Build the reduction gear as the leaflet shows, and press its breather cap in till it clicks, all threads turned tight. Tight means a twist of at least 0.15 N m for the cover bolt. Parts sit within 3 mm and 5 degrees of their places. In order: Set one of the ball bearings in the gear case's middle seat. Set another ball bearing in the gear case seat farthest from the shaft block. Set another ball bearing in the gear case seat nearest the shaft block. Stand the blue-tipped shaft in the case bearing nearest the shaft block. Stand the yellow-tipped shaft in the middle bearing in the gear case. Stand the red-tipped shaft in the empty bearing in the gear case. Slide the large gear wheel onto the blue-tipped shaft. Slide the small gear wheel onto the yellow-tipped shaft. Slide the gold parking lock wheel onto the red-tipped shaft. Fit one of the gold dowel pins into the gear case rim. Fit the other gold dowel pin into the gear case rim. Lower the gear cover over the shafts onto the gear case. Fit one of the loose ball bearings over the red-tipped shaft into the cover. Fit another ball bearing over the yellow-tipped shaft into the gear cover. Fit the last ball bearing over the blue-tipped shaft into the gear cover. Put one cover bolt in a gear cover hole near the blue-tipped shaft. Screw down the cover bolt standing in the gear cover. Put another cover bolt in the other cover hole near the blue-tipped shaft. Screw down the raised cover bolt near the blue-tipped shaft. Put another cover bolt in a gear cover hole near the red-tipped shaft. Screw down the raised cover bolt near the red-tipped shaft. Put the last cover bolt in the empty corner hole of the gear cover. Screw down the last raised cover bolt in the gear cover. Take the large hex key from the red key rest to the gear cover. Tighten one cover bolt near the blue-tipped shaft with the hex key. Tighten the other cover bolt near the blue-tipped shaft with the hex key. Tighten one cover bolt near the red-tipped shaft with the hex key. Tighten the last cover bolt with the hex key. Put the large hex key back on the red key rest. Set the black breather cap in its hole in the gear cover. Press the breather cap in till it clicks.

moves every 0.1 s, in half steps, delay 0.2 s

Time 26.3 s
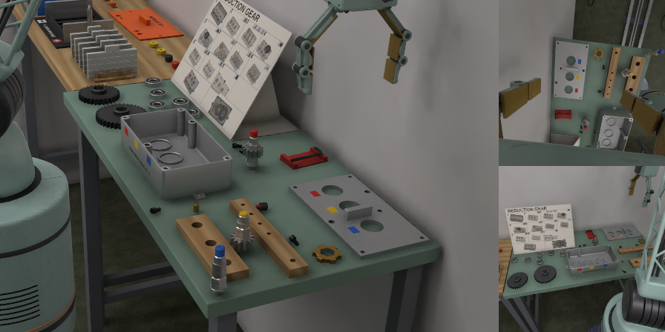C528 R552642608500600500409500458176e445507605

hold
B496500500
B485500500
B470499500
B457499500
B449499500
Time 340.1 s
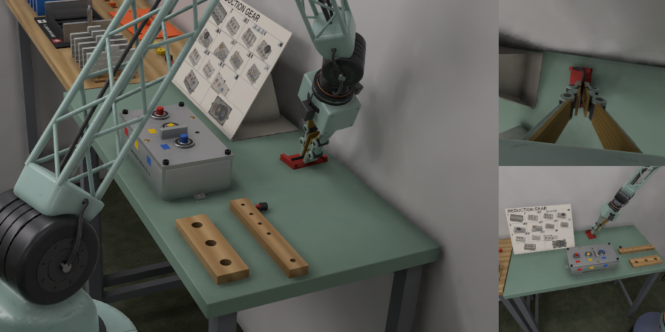C528 R543710673490587548546547425005e500545578

hold
hold
R500500500500500500510
R500500500500500500509
hold
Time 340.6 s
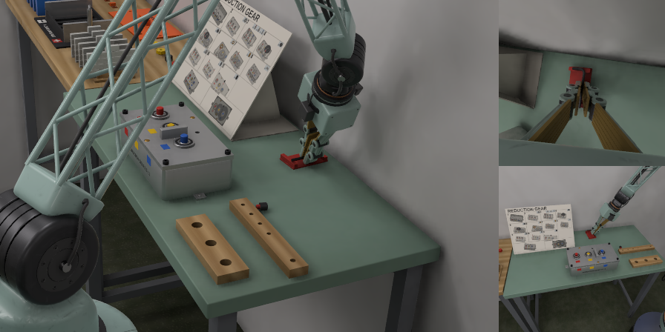C528 R543710673490587548546547425005e500545578

hold
R501490492
R502470480
R500456464500486490500
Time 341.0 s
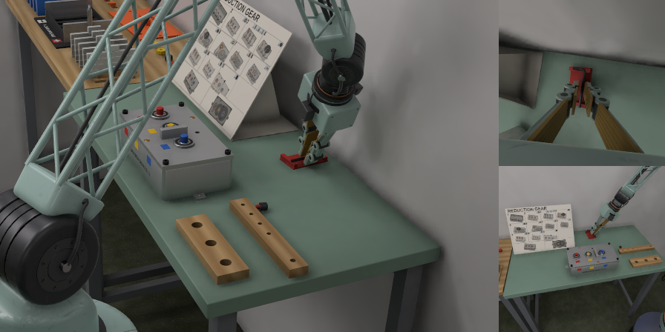C528 R543710673490587548546547425015e500544577

R491460451497460477500
R483472447494442469500
R479484448491434466500
R477494452491432466500
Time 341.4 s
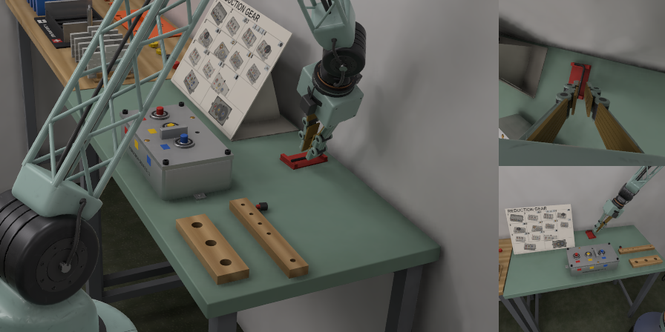C528 R542701664491588546565540435015e494537569

R477498455491432469500
R478502456489432470500
R478506459488430472500
R476506460487428474500
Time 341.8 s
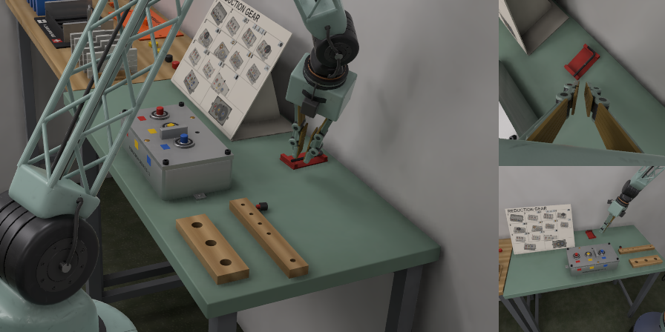C528 R538700655493592539593520470015e490533566

R477506462489428476500
R477504462489428476500
R477504462488428479500
R477506462488428482500
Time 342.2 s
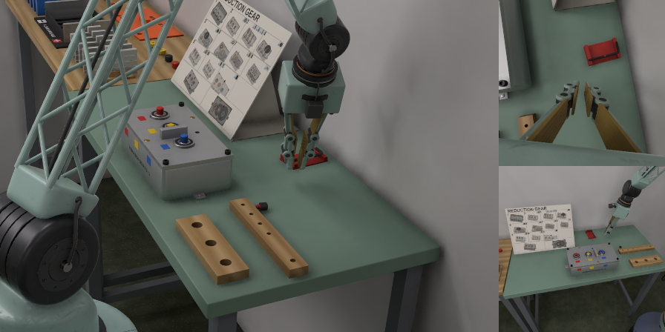C528 R532701645495596528596497529015e484530564

R479506461486428483500
R476506460486428486500
R475506459486428486500
R476506457486428488500
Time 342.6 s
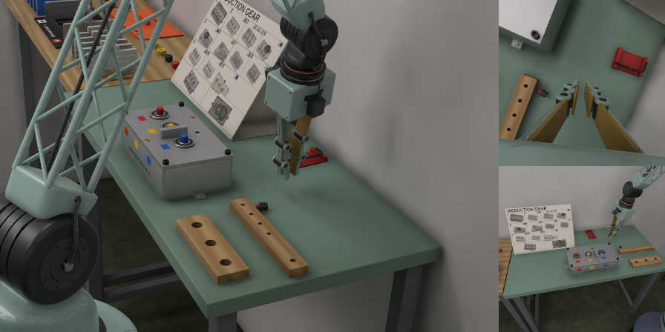C528 R527702636497598518565489575015e480528563

R474504457485428491500
R476506457487434493500
R478504459488442494500
R480504465490454497500
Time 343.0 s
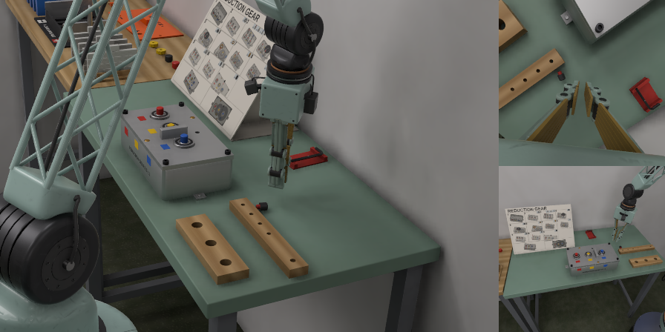C528 R523703628498600509521492597015e477527563

R483504472492466499500
R488502479493478501500
R492502486496486501500
R497502492497492500500
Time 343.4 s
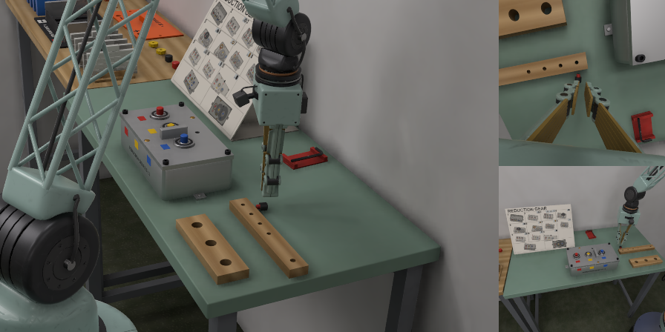C528 R518704620500600502482498598015e474525562

hold
hold
R501500502500502500517
hold
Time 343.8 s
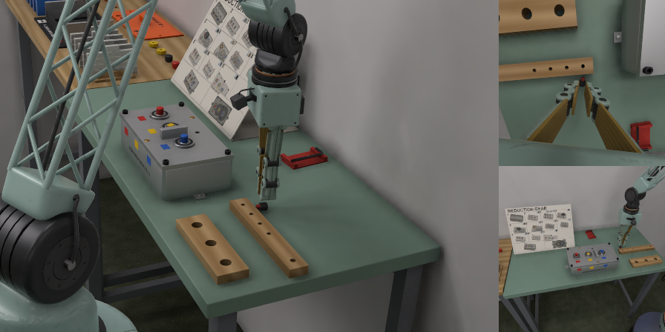C528 R517704618500600500477500597015e474525562

hold
hold
hold
hold
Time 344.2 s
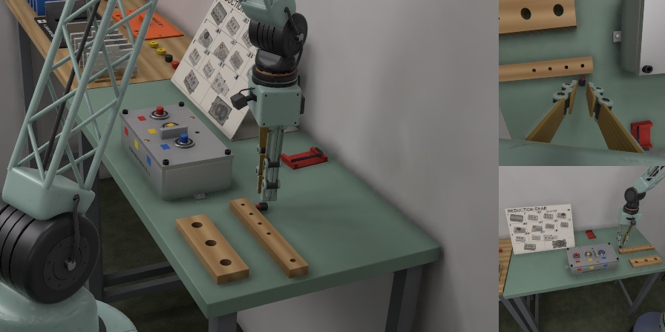C528 R517704618500600500478500597032e474525562

R500502500
R497516500
R497530500500498500500
R498532501
R500526500
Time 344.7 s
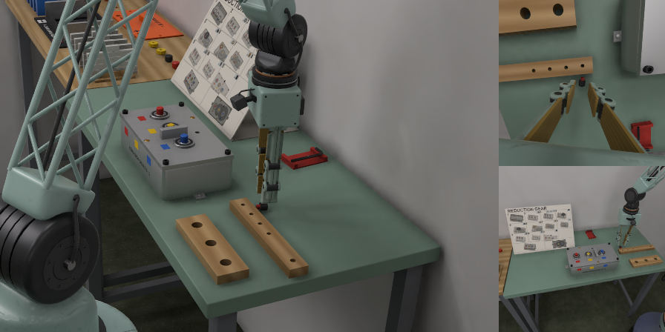C528 R517705618500600500478500597032e474526562

R500518500
R500512500
hold
hold
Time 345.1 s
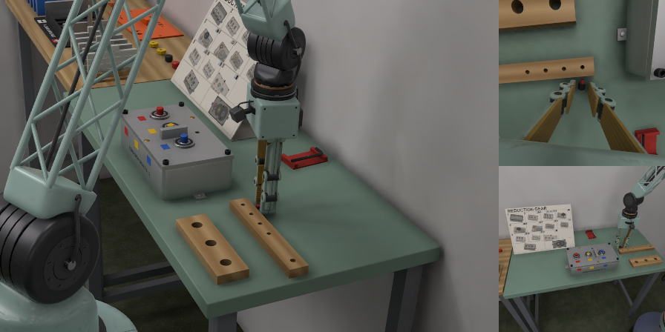C528 R517711618500600500477500597032e477529567

hold
R500500500500500500482
hold
hold
hold
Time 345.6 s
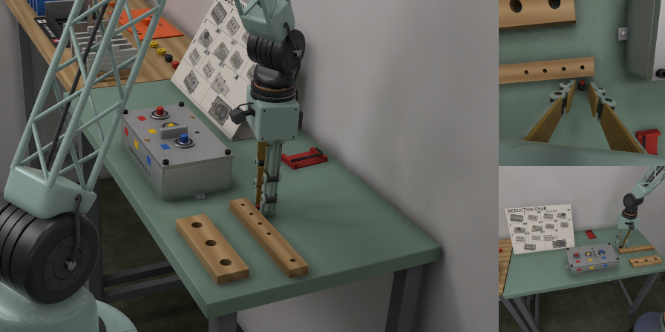C528 R517712618500600500477500597031e477529567

hold
hold
R502494499500504500500
R503482500500512500497
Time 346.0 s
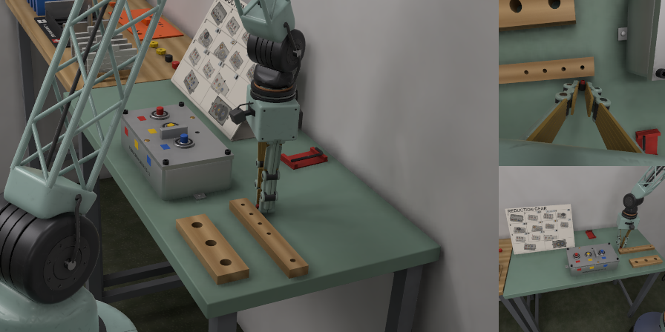C528 R517712618500600500477500597017e477529567

R506478501500528500500
R510486503498548501500
R515496503498560501500
R517504505500564500500
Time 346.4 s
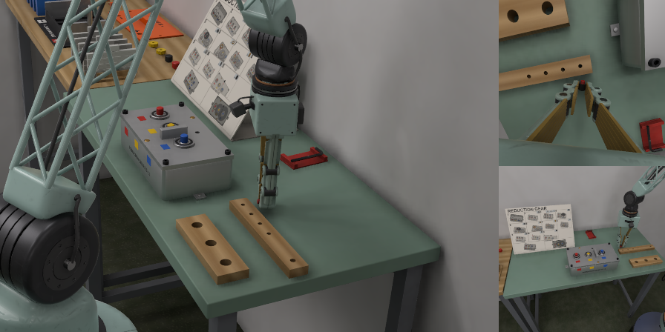C528 R518708618500600500498500600017e476527565

R512506503500564500500
R512508503500562500500
R511508501500556497500
R511506501500546497500
